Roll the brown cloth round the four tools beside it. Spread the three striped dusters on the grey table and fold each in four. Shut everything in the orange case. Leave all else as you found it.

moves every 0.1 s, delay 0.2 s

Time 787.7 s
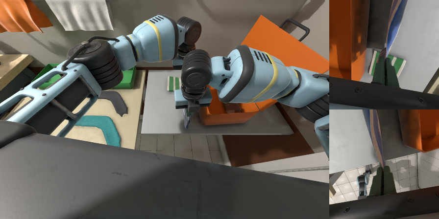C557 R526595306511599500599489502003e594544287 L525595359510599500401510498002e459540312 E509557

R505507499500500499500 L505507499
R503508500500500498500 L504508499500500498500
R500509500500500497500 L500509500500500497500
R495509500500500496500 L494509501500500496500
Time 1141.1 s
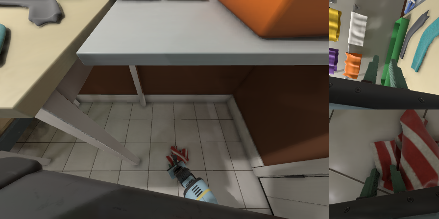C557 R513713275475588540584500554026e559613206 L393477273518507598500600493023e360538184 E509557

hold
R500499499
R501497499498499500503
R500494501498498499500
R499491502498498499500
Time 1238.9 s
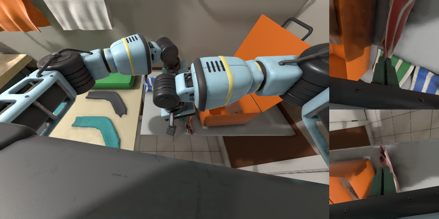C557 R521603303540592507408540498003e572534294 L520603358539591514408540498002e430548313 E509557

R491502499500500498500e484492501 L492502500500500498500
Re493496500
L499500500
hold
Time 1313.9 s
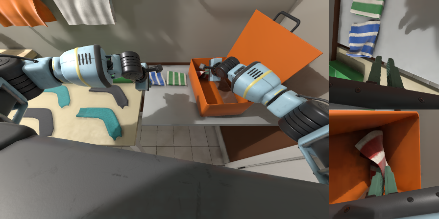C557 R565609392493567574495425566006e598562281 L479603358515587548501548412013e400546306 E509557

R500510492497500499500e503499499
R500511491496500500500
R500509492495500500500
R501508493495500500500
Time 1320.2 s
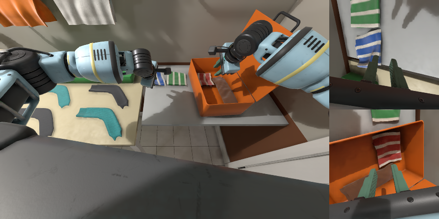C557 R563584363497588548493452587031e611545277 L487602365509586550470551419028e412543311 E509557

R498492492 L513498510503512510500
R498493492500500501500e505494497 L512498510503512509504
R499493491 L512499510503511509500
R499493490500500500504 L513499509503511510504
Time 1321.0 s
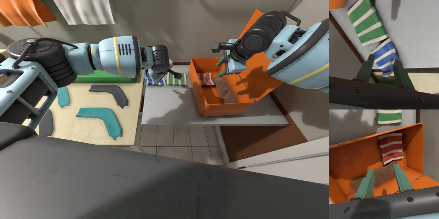C557 R562578355496588547494452588040e615541274 L498601373503583556430542442044e428539314 E509557

R498500486501500500500 L513506510502512510500
R498500487 L513505510502511510503
R498500486501501500500 L513506510502512510500
R497500486501501500504 L513506510502512510504
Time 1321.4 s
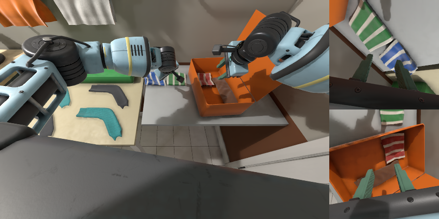C557 R561577350497587549494451587043e618542271 L504603378501581558415532457050e437539314 E509557

R497500486 L513505510502512510500
R498500486501500500500 L513505509502511510503
R498500486 L512505510503511510500
R498500486501500500500 L512505510503512510503
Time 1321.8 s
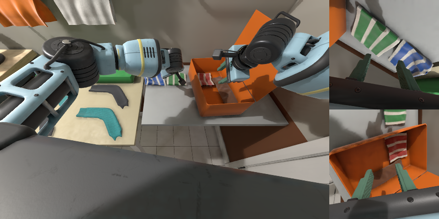C557 R560577343497587550495450586047e621542269 L509606382499580560405519474057e446541314 E509557

R498500487 L512505510502511510500
R498500487501501500503 L511505508502510509500
R498499491 L509503506502508506500
R499499494 L506502504501505504500
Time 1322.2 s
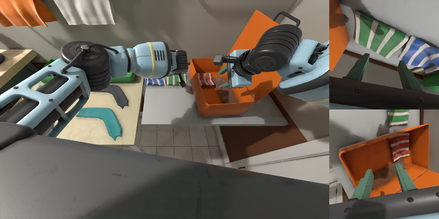C557 R559577337497586551495449586047e623543266 L515608386498578563401505491060e455543312 E509557

hold
L501500501
hold
L500500500500501500500
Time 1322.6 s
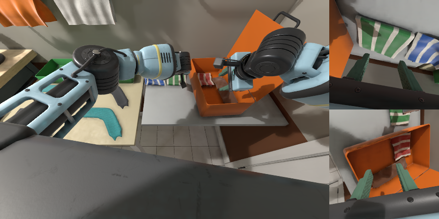C557 R558577335498586552496448585050e623543266 L517609388498577564400499497060e457544311 E509557

hold
hold
L500503501
L501508502
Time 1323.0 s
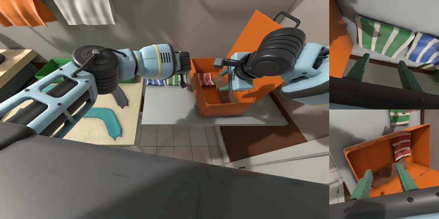C557 R558577335498586552496448586050e623543266 L517609388498577564400499498060e457544312 E509557

L502513502
L503515503
L503517503
L503516503501500499500
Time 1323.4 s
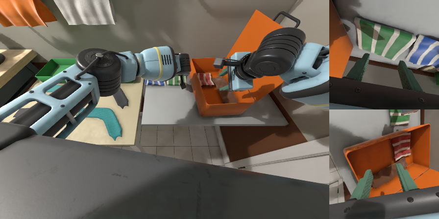C557 R558577335498586552496448586050e623543266 L517613389498577564400499498060e460547310 E509557

L501514501
L501512500
L500511501
L500509500
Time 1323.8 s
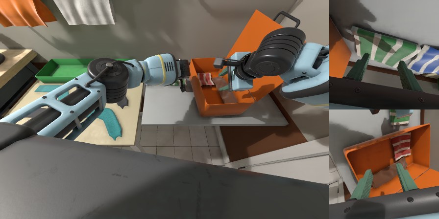C557 R558577335498586552496448586050e623543266 L518619390499576565400500498060e463552309 E509557

L500507500
L501506500
hold
hold
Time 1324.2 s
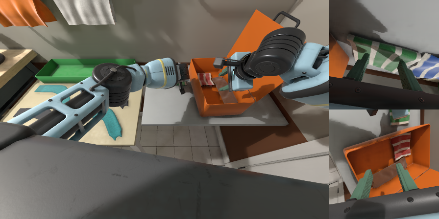C557 R558577335498586552496448585050e623543266 L518623390499576565400500498060e464554308 E509557

hold
L499500500
L499501501
hold
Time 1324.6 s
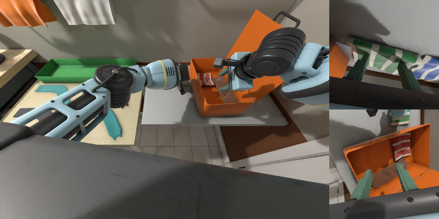C557 R558577335498586552496448585050e623543266 L518624390499576565400500498060e464554308 E509557

L501502501
hold
L500502501
hold
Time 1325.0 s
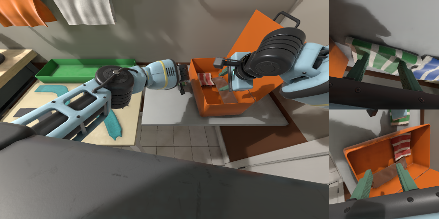C557 R558577335498586552496448586050e623543266 L518624390499576565400500498060e465555307 E509557

L500502501
hold
L500502501
L500502500499500500500
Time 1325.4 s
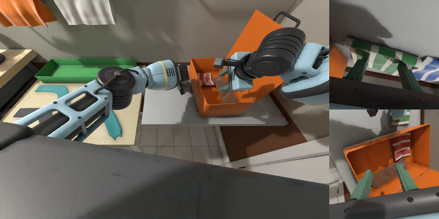C557 R558577335498586552496448585050e623543266 L518625391499576565400500498060e466556307 E509557

L500502497498499500500
R500501500 L500502494497500500500
L500504490496500500500
L500505487494500500500
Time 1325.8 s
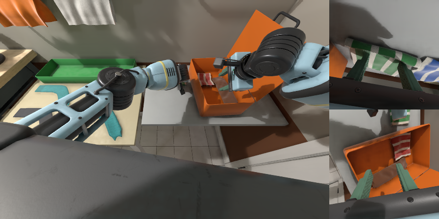C557 R558577335498586552496448585050e623543266 L518625390499578563400500498060e465555307 E509557

L500507485493500500500
L500508484493500500500
L499509483492500500500
L499511483491500500500
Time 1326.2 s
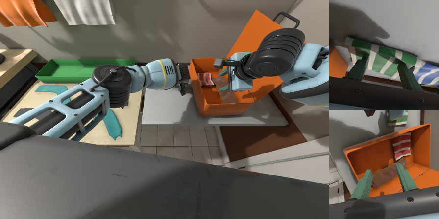C557 R558577335498586552496448585050e623543266 L518625385499582558400500498060e462554309 E509557

R500500501 L499511482491500500500
L499512480491500500500
L499512480491500500500
L498513480490500500500
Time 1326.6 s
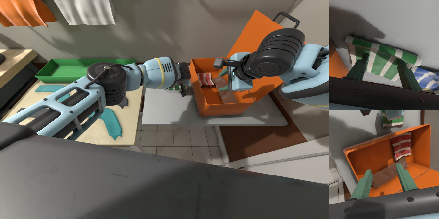C557 R558577335498586552496448585050e623543266 L518625379499587550400500498060e459553310 E509557

L498513479490500500500
L497512478490499500500
L497512478490500500500
L498511479490500500500
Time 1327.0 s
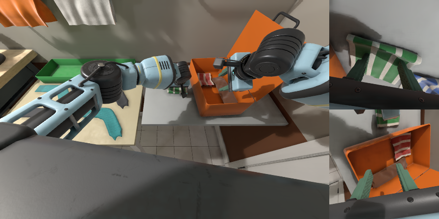C557 R558577335498586552496448585050e623543266 L518625371499592540400500497060e456552311 E509557

L497511479490500500500
L498510479490500500500
L497510479490500500500
L497509480490499500500
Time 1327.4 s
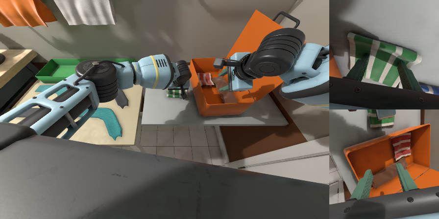C557 R558577335498586552496448585050e623543266 L517626363499596529400500497060e453552311 E509557

L496508482491498500500
L495507485491497500500
L493506487491496500500
L493505488491495499500
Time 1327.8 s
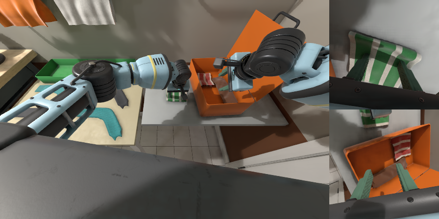C557 R558577335498586552496448585050e623543266 L516626357499598518400500495060e451553312 E509557

L493505489492494499500
L492504490492494500500
L493504490492495500500
L495503492494496500500
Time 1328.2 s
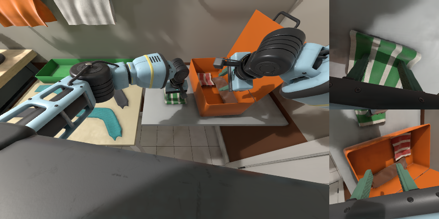C557 R558577335498586552496448585050e623543266 L513626352499600507401500487060e449554312 E509557

L496503494496497500500
L497503496497498500500
hold
hold
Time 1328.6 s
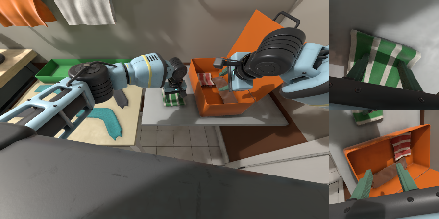C557 R558577335498586552496448585050e623543266 L512626350500600500402500482061e448555312 E509557

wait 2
L499502499
L499502499500498500500
L498502498500496500500
L498502497499493500500
L498502497499489500500
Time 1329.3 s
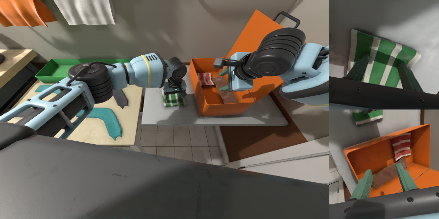C557 R558577335498586552496448585050e623543266 L512626350500600500402500480061e447555312 E509557

L498502496500486501500
L498502495500484501500
L498502495500484500500
L497502495500484500500
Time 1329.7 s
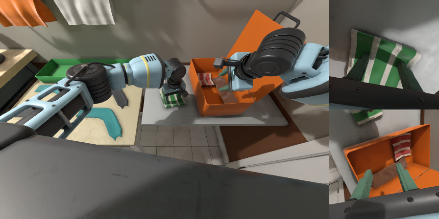C557 R558577335498586552496448585050e623543266 L511626348500600500407500464061e446555312 E509557

L497502495499483500500
L498502495499483500500
L498502495500483500500
L498502495500483500500
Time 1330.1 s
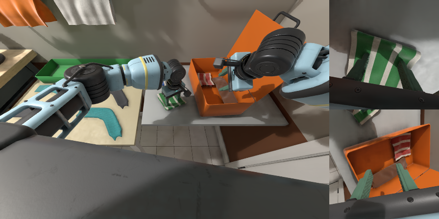C557 R558577335498586552496448585050e623543266 L510626346500600500418500443060e443556312 E509557

L498502496499483501500
L498502497499483501500
L499502497500483500500
L499502498500483500500
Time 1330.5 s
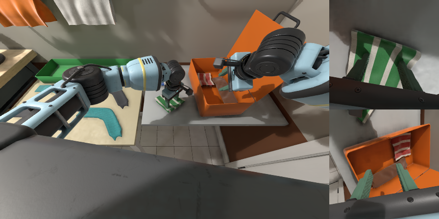C557 R558577335498586552496448585050e623543266 L510626344500600499434500424061e442557312 E509557

L499502498500483500500
L499502498500483500500
L499502498499483500500
L499502498499483501500
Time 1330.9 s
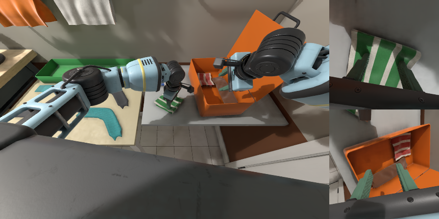C557 R558577335498586552496448585050e623543266 L510626344500600500455500411060e441558312 E509557

L499502498500484501500
L499503498500484500500
L499502498500483500500
L499502498499483500500
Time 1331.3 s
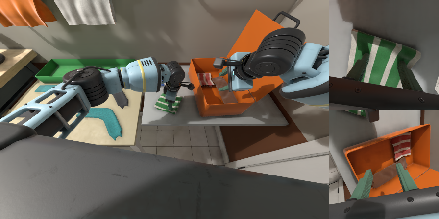C557 R558577335498586552496448585050e623543266 L510626343500600500477500403060e441559311 E509557

L499502498499483500500
L499502498500483500500
L499502498500483501500
L499502498499483501500
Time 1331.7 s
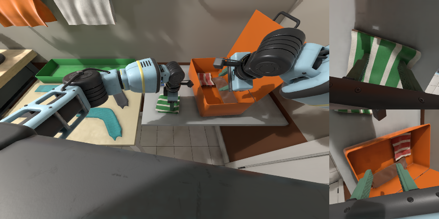C557 R558577335498586552496448585050e623543266 L510626342500600500502500400060e440560311 E509557

L500502498499483500500
L500502498500483500500
L500502497500484500500
L500502497500483500500
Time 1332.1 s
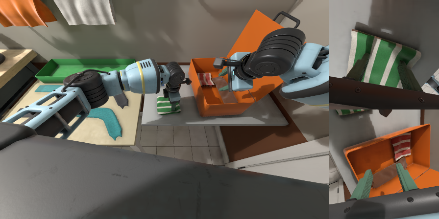C557 R558577335498586552496448585050e623543266 L510626342500600500526500404060e440561311 E509557

L500502498499483500500
L500502498499483500500
L500502498500483500500
L500502497500483500500
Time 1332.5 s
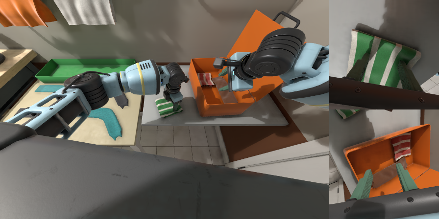C557 R558577335498586552496448585050e623543266 L510626341500600500549500413060e440563310 E509557

L500502497499483500500
L500502498499483500500
L500502498500483500500
L500502497500484500500
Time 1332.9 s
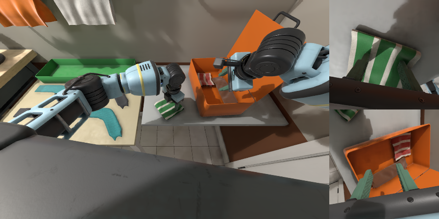C557 R558577335498586552496448585050e623543266 L510626340500600500569500428060e440564310 E509557

L500502497499484500500
L500503497499483500500
L500502497500483500500
L500502497500483500500
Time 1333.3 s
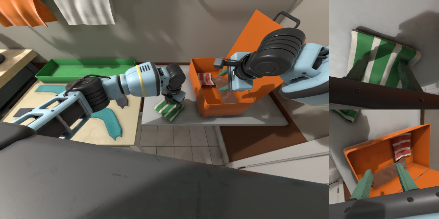C557 R558577335498586552496448585050e623543266 L510626339500600500584500446060e440566309 E509557

L500502496499483500500
L500502496499483500500
L500502496500483500500
L500502496500483500500
